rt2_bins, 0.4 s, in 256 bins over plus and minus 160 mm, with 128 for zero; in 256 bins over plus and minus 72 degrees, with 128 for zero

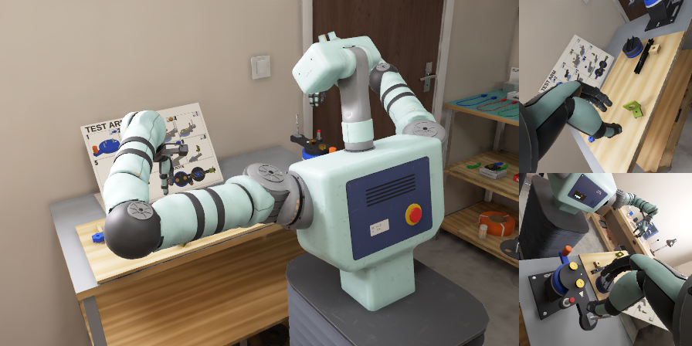R 571 -264 278, -1 4 -100, -48 88 5, 48, tips 13 9 104, 20 70 105, 6 69 105. L 341 359 229, 0 0 -100, -91 42 0, 32, tips 12 -17 105, 20 -62 106, 6 -62 105. Base. Camera -638 627 692, 80 -43 -41, -49 -87 -5

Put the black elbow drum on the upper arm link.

0 126 127 128 128 128 128 105 128 128 128 128 128 128 128 128 128 127 127 129 128 128 128 151 128 128 128 128 128 128 128 128 128 157 155 129
